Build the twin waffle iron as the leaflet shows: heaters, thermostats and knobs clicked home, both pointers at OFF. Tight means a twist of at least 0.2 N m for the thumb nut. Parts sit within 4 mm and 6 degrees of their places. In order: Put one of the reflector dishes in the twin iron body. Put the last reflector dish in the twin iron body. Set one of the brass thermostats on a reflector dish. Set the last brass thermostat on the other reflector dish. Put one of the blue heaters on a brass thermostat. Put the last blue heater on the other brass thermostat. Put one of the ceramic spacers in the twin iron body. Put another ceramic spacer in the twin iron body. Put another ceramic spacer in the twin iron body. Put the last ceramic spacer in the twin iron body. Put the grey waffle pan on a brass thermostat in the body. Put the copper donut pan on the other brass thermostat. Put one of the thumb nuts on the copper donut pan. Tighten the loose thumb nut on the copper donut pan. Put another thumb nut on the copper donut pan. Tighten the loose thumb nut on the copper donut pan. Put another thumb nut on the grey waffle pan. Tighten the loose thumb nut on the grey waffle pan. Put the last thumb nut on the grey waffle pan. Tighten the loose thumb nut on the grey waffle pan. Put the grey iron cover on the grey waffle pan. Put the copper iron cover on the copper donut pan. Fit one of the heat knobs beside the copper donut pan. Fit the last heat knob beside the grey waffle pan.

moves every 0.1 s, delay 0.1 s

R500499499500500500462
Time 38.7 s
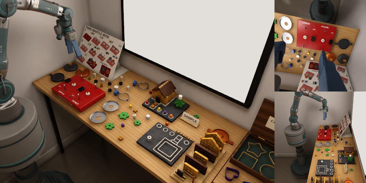C540 R402715596500600500434500575090e353610526

R503499492
R510499482
R518498469501500501500
R525498459501501501500
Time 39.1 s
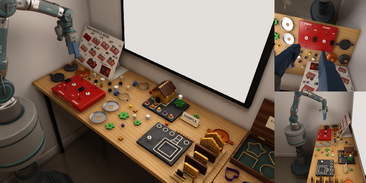C540 R405715590500600501434499575052e353609523

R529498453501501501500
R529499451501501501500
R529499451501501501500
R529499451501501501500
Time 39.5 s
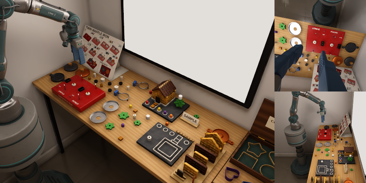C540 R417715572498600503435496576052e355607514

R529503451501501501500
R529507452
R527516455501501501500
R525524458501501501500
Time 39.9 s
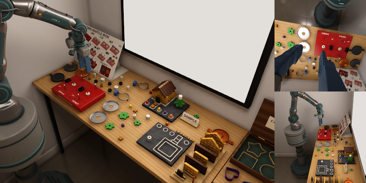C540 R429718553496600505436493576052e359607509

R522534463501501501500
R519540468501501500500
R515547474501501500500
R511550479501501501500
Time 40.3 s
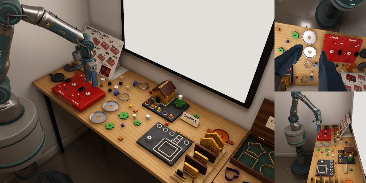C540 R437734539494600508437490577052e371611508

R508552485
R506553488501501500500
R503554492501501500500
R501553494501501500500
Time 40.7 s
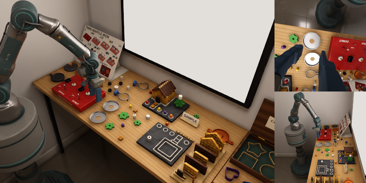C540 R440756534493599509438488578052e386620510

R501548496501501500500
R500541498
R499531499500501500500
R499523500
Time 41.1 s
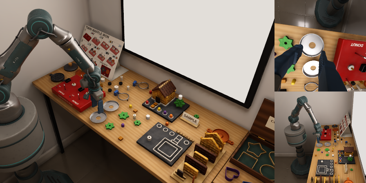C540 R441774533492599510439487578052e398630512

R499513500
hold
hold
hold
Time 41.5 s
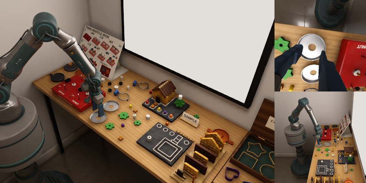C540 R441778533492599510439487578052e400632513

hold
R499499500
hold
R498498500
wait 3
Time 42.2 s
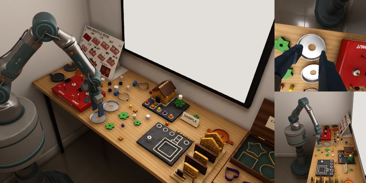C540 R441777533492599510439487578052e400632513

R498506500
R497514499501500500500
R497521499
R498522499
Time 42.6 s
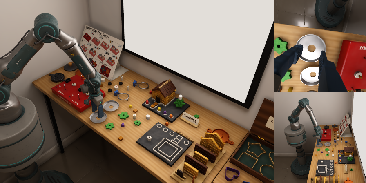C540 R440783532492599511439486578052e403635513

R499518500
R498512500
R498505500
R498501500500500500530
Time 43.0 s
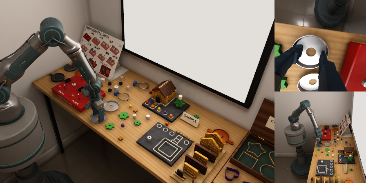C540 R440788532492599511439486578052e406639514

hold
R498500501
hold
hold
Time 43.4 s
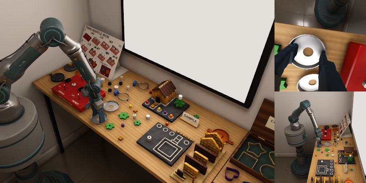C540 R440789533492599511439487578066e406639515

hold
hold
hold
hold
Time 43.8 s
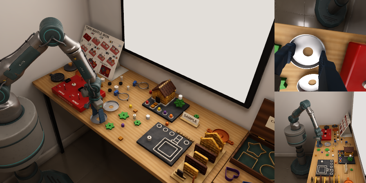C540 R440788533492599510439488579070e406639515

hold
R499498500
R499489500
R499477501
R497462505
R493455512
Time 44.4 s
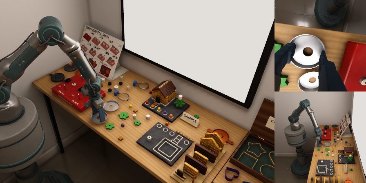C540 R440783533492599511439486578070e401634514

R487459526
R480471538
R476485546
R476494548
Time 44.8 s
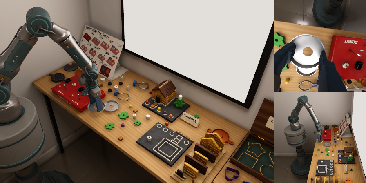C540 R435769544492599511439487578070e390626519

R476498549
R475498549
R475499547
R477501544
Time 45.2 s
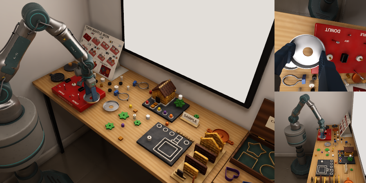C540 R425768564492599510439487578070e385626530

R481503538
R485505530
R490508519
R495509509
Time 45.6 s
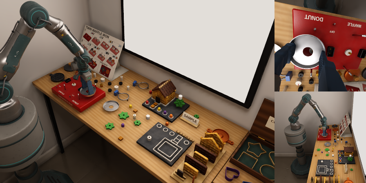C540 R418770579492599510439487578070e382628538

R498506502500500500500
hold
hold
hold
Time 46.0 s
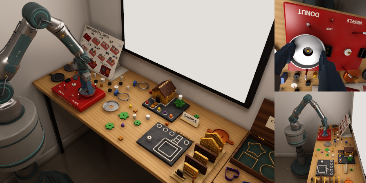C540 R418773580492599510439487578070e383630539

hold
hold
R500498499
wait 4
R499499499500500499500
R499501499
R498503499499500498500
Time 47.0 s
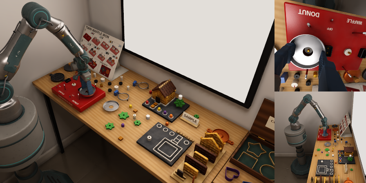C540 R418773580492599511439487578070e383629539

R498505499
R498505499
R499504499
R499504499
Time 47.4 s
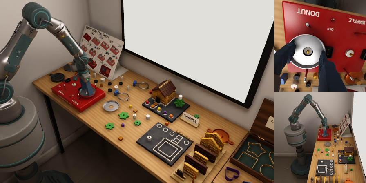C540 R417775580493599510439488578070e383631540

R499505499
R499505499
hold
hold
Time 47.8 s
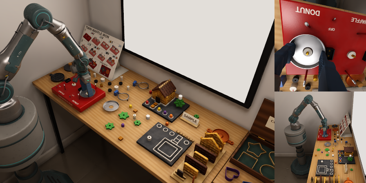C540 R417777580493599510439488578070e384632541

hold
R499499499500500500480
hold
hold
hold
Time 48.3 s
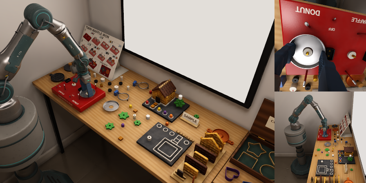C540 R418777579494599510439488578057e385632541

hold
hold
R500500498
R502498496
R502490496
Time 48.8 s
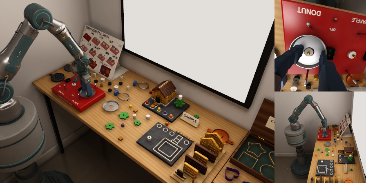C540 R418777579493599510439488578050e385632540

R500480498
R499472499
R499471499
R500476499
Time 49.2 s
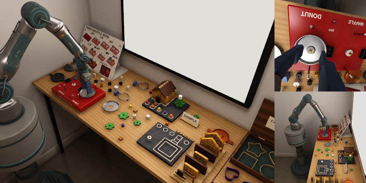C540 R418769578494599510439488578050e380626536

R500483499
hold
hold
R499499500
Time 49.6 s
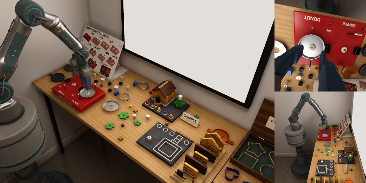C540 R419763578493599510439488578050e379624535

hold
hold
B502497500
B508488500
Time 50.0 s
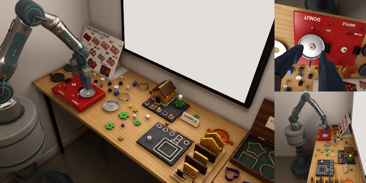C540 R419763578494599510439489578050e379624534

B517475500
B525462500
B531454499
B534449499
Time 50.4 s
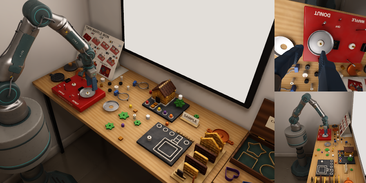C540 R435764574493599509439489578050e395624531

B534449499
R498498499 B531454500
B525462499
B517474499
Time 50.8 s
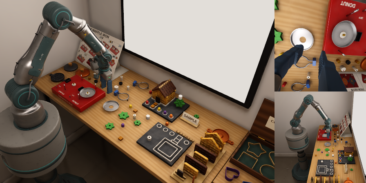C540 R457763568493599510439488578050e416624525

B508487500
hold
hold
hold
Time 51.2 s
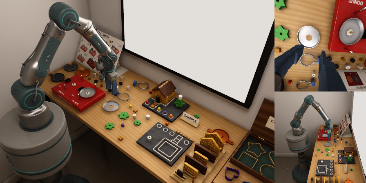C540 R459763567493599510439488578050e419624524

hold
hold
hold
hold
R497499490500498500500
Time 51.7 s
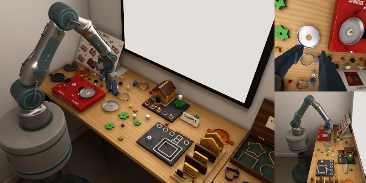C540 R460763567493599510439488578050e420624524

R495501481500496500500
R493509475501493501500
R493519477501491501500
R495527484500490501500
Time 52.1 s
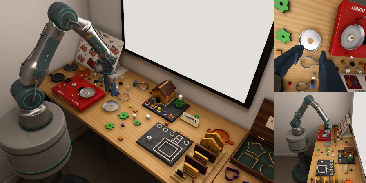C540 R458766560492599510434487574050e422624521

R498527492500492500500
R499521498500495500500
R498514499500497500500
R499506499
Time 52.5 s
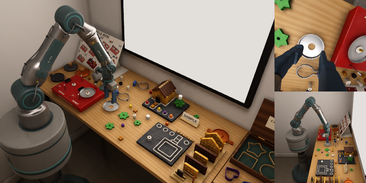C540 R457776558490599509427487567050e427629524

hold
hold
hold
R499499500
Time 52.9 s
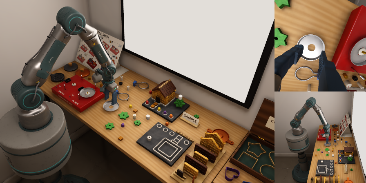C540 R457777557490599509426487567050e427630525

hold
hold
R499499500
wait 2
R499504500
R499510500
R500516499
R500519499
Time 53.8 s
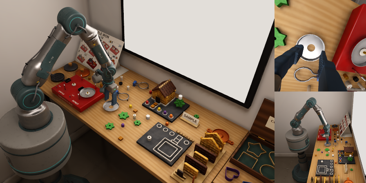C540 R457780558490599509427487567050e429632526

R500518499
R499515499
R499510499
R498507499
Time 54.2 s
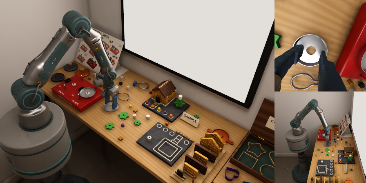C540 R457787558490599509426487566050e433637529

R499504500
R499501500500500500532
hold
R498500501
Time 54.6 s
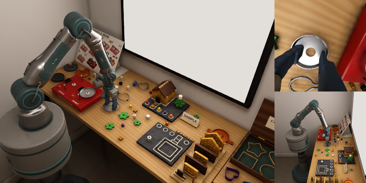C540 R457789558491599508426487567054e433638529

hold
hold
hold
hold
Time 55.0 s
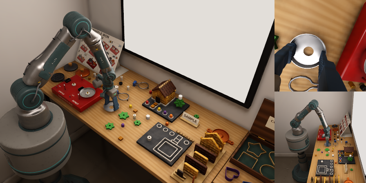C540 R457788558491599508427488567069e433637530

hold
hold
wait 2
R499489499
R499476500
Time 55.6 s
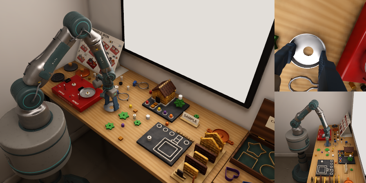C540 R457788558491599508427488567069e432637529

R496459502
R490450505
R480450512
R470457519
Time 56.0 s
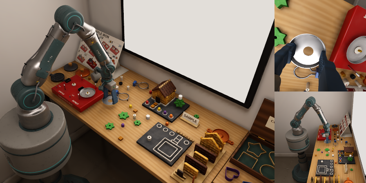C540 R454770560491599509427487567069e421625523

R461468525
R457477529
R453485530
R453489531
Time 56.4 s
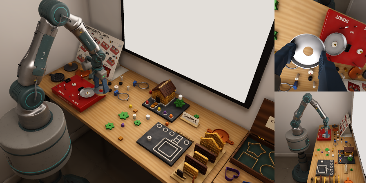C540 R437760571491599508427487567069e408618525

R452494531
R452497531
R451499531
R452501531
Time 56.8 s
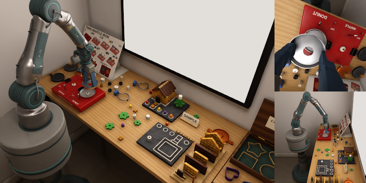C540 R418759584491599508427488567069e397618530

R452504531
R453507531
R454511529
R458515527
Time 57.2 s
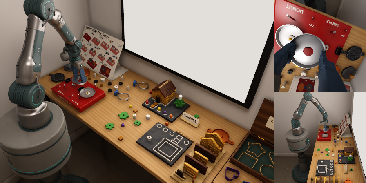C540 R399762597491599508426487567069e389621539

R467520521
R478523514
R489522506500500500500
R496517502
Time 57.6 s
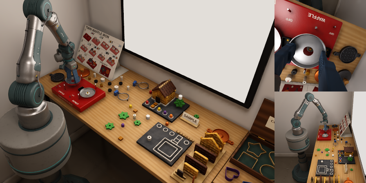C540 R389770604490599508426488567069e385627548

R499509500
hold
hold
hold
hold
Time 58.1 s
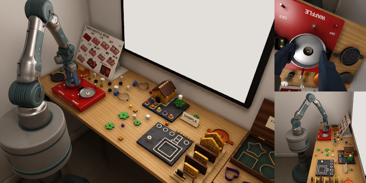C540 R389773604490599508426487567069e385628549

hold
hold
R501498498
hold
hold
R500498498
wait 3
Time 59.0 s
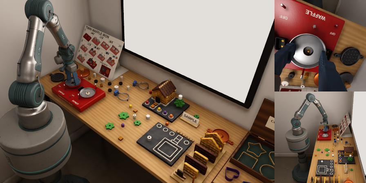C540 R389773604490599508426487567069e385628549

R500501499500500499500
R501503500
R501505500500500499500
R501504499
R500504499
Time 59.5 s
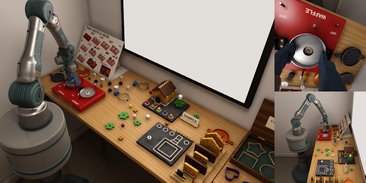C540 R389775604492599508426488567069e385629551

R499504499
R500505499
R500504498
R500502498
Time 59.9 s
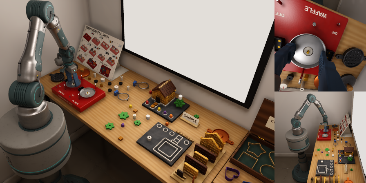C540 R389777604492599508426488566069e385631552

hold
hold
R500500498500500500480
hold
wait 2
